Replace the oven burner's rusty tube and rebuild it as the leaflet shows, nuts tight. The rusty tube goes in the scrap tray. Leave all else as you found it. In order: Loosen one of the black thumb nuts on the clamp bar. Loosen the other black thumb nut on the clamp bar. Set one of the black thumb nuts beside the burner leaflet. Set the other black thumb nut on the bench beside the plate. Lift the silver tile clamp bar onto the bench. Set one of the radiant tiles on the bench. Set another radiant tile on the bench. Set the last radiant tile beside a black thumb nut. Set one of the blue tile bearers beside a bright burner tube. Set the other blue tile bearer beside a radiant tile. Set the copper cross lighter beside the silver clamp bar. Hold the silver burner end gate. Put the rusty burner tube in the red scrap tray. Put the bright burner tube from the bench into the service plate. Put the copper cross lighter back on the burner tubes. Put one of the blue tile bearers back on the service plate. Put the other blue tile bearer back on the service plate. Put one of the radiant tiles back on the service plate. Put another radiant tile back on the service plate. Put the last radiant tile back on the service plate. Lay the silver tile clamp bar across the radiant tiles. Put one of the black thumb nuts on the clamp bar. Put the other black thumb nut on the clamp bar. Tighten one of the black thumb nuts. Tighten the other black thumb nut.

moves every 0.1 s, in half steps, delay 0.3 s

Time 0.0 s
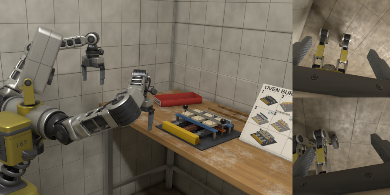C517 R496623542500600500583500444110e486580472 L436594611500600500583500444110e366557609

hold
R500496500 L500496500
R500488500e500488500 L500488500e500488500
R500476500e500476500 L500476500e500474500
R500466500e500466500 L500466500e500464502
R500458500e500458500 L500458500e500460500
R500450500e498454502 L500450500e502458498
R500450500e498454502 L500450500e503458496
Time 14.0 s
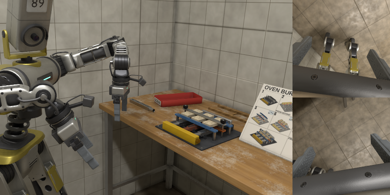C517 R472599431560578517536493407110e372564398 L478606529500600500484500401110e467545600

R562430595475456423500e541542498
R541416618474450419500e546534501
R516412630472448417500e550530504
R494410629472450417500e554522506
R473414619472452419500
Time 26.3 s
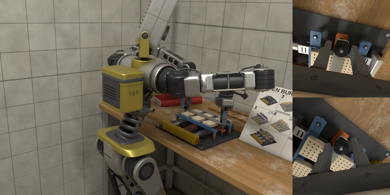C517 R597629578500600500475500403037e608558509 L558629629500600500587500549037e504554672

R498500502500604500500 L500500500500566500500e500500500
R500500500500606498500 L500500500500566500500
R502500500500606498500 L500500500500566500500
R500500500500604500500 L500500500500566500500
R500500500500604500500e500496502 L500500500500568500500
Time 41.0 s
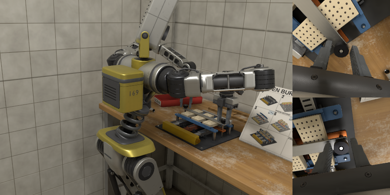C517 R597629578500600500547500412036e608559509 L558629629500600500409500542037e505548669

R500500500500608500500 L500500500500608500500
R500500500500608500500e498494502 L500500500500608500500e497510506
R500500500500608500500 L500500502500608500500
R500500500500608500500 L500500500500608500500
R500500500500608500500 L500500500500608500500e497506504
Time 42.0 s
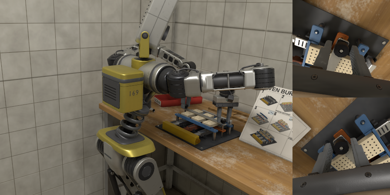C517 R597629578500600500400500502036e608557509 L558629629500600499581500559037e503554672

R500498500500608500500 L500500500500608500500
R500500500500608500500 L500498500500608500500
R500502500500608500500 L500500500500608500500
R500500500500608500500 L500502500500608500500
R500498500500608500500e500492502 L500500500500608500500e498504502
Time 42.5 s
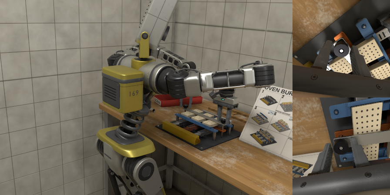C517 R597629578500600500451500587036e607556509 L558629629500600500591500460037e503556672

R500500500500608500500 L500500500500608500500
R500500500500608500500 L500500500500608500500
R500502500498610500500 L500500500500608500500
R500500500498602500500e499492504 L500500500500600500500e500502500
R498500500500562500500 L500502500500562500500
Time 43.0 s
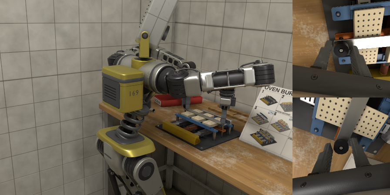C517 R597629578500600500550500587036e607555509 L558629629500600500512500401037e503558673

L500500500
R500500500500502500500 L500500500500502500500
R502500500500500500463 L500500500500500500463
hold
hold
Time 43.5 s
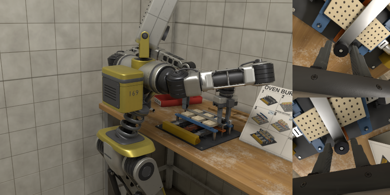C517 R597629578500600500590500544036e607554510 L558629629500600500455500411037e503559673

hold
R500500500500492500500 L500500500500492500500
R500500500500454500500 L500500500500454500500
R500500500500412500500 L500500500500412500500
R500500500500396500500e500500498 L500500500500396500500e503488496
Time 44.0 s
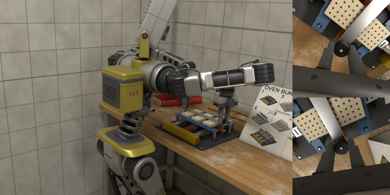C517 R597629578500600500589500545026e607554510 L558629629500600500455500411027e503559673

R500500500500392500500 L500500500500392500500
R500500500500392500500 L500500500500392500500
R500500500500392500500 L500500500500392500500
R500500500500392500500e500500498 L500500500500392500500
R500500500500392502500 L500500500500392500500
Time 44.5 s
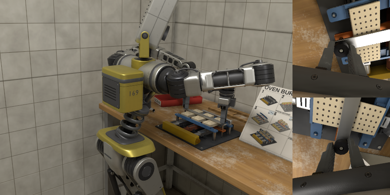C517 R597629578500600500525500597026e607555509 L558629629500600500538500408027e503557673

R500500500500392500500 L500500500500392500500e500490498
R500500500500392500500 L500500500500392500500
R500500500500390500500 L500500500500392500500
R500500500500390500500e500500498 L500500500500390500500e501488496
R500500500500392502500 L500500500500390500500
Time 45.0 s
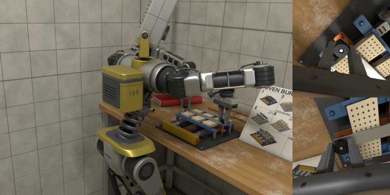C517 R597629578500600500429500571026e607556509 L558629629500600500599500486027e504555672

R500500500500392502500 L500500500500392500500
R500500500500392500500e500500500 L500500500500392500500
R500500500500392500500 L498500500500392500500
R500500500500392502500 L498500500500392500500e501486496
R500500500500392502500 L498500500500392500500
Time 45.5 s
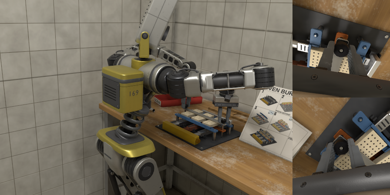C517 R597629578501600500406500465026e607557509 L558629629500600500554500584027e504553671

R500500500500392500500 L498500500500392500500
R500500500500392500500e500500500 L498500500500392500500e501488496
R500500500500392500500 L498500500500392500500
R500500500500392500500 L498500500500392500500e501484494
R500500500498390500500 L498500500500392500500
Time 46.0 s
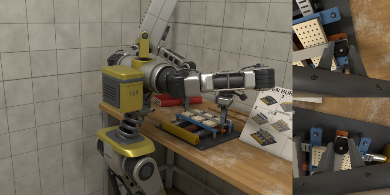C517 R597629578500600500472500404026e608558509 L558629629500600500464500593027e504549670

R500500500500390500500 L498500500500392500500
R500500500500392500500e500500500 L500500500500390500500
R500500500500392500500 L500500500500390500500
R500500500500392500500 L500500500500392500500e504478488
R500500500500400500500 L500500500500400500500
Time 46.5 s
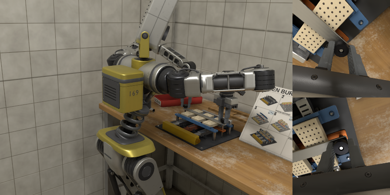C517 R597629578500600500569500428026e608559508 L558629629500600500401500517027e505546669

R500500500500438500500 L500500500500438500500
R500500500500478500500
hold
L500500500500500500500
R500500500500500500511 L500500500500500500510
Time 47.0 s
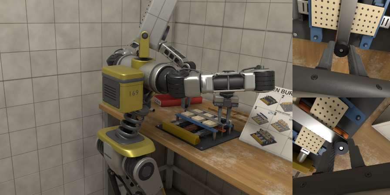C517 R597628578500600500600500498026e608560508 L558629629500600500419500441027e505542667

hold
hold
hold
R500500500500508500500 L500500500500506500500
R500500500500546500500e499494504 L500500500500546500500
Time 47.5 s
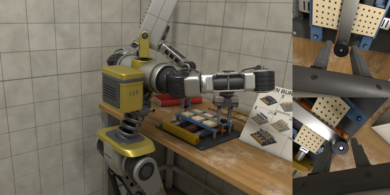C517 R597628578500600500600500499037e608560508 L558629629500600500419500441037e505542667

R500500500500588500500 L500500500500588500500
R500500500500606500500 L500500500500604500500
R500500500500608500500e499496504 L500500500500608500500
R500500500500608500500 L500500500500608500500
R500500500500608500500 L500500500500608500500
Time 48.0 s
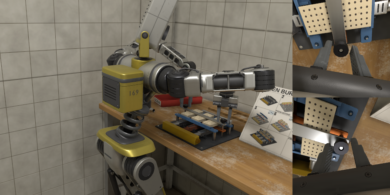C517 R597628578500600500584500446037e608559508 L558629629500600500400500492037e505545668

R500500500500608500500e500496502 L500500500500608500500
R500500500500608500500 L500500500500608500500
R500500500500608500500 L500500500500608500500
R500500500500608500500e498494500 L500500498498608500500e497508504
R500500500500608500500 L500500500500608500500
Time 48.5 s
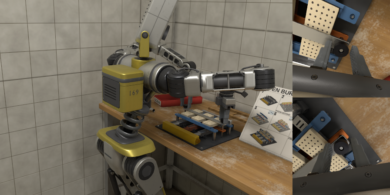C517 R597628578500600500497500400037e608558509 L558629629500600500443500582037e504549670

R500498500500608500500 L500500500500608500500
R500500500500608500500 L500500500500608500500
R500502500500608500500e499496504 L500500502500608500500
R500500500500608500500 L500500500498608500500
R500498500500608498500 L500500500498608500500
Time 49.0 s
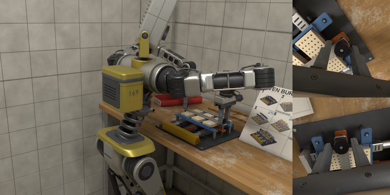C517 R597628578500600500412500452037e608558509 L558629629500600500541500591037e504552671

R500500500500608498500e498494502 L500500500500608500500e500506502
R500500500500608500500 L500500500500608500500
R500500500500608500500 L500500500500608500500
R500500498500608500500e500494502 L500500500500608500500e498506502
R500500500500608500500 L500502500500608500500
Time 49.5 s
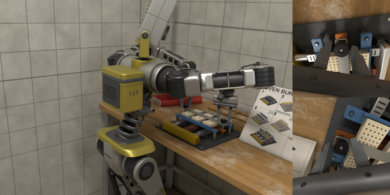C517 R597628578500600500414500551037e607556509 L558629629500600500599500511037e503555672

R500500500500608500500 L500500500500608500500
R500500500500608500500 L500500500500608500500e500502500
R500500500500608500500e499494504 L500500500500608500500
R500500500500608500500 L500500500500608500500
R500500500500608500500 L500500500500608500500
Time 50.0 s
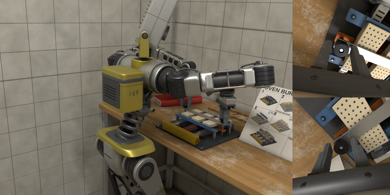C517 R597628578500600500500500600037e607556509 L558629629500600500560500420037e503557673

R500500500500610500500e498492502 L500502500500608500500
R500500500500602500500 L500500500500602500500
R498500500500562500500 L500500500500562500500
L500500500500520500500
hold
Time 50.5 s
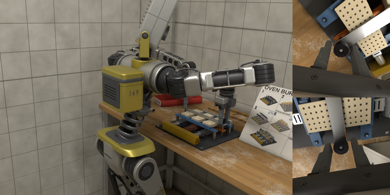C517 R597628578500600500585500552037e607554509 L558629629500600500463500407037e503559673

R500500500500500500463 L500500500500500500463
hold
hold
hold
R500500500500492500500 L500500500500492500500
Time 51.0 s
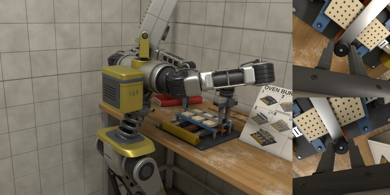C517 R597628578500600500590500544026e607554509 L558629629500600500455500411027e503559673

R500500500500454500500 L500500500500454500500
R500500500500412500500 L500500500500414500500e500488498
R500500500500396500500 L500500500500396500500
R500500500500392500500e500500502 L500500500500392500500
R500500500500392500500 L500498500500392500500
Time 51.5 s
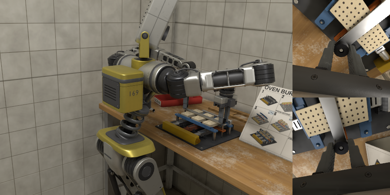C517 R597628578500600500569500572026e607554509 L558629629500600500487500401027e503558673

R500500500500392500500 L500498500500392500500
R500500500500392500500 L500498500500390500500
R500500500500392500500e500500502 L500498500500390500500e500488498
R500498500500392500500 L500498500500392500500
R500498500500392500500 L500498500500392500500
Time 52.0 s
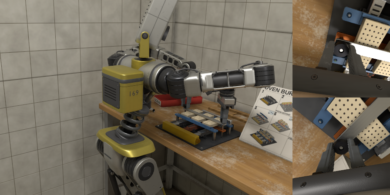C517 R597628578500600500474500596026e607556509 L558629629500600500579500439027e503557673

R500498500500392500500 L500498500500392500500
R500498500500390500500e500500500 L500498500500392500500e501486496
R500498500500390500500 L500498500500392500500
R500498500500392500500 L500498500500392500500
R500498500500392500500 L498498500500392500500
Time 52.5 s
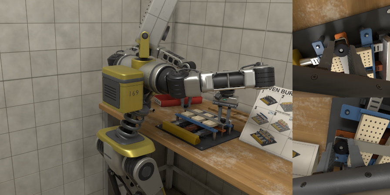C517 R597628578500600500403500526026e607556509 L558629629500600500593500537027e504554672

R500498500500392500500e500498500 L498498500500392500500e501486496
R500498500500392500500 L498498500500392500500
R500498500500392500500 L498498500500392500500
R500498500500392500500 L498498500500392500500
R500498500500392500500e500498500 L498498500500392500500e501484494
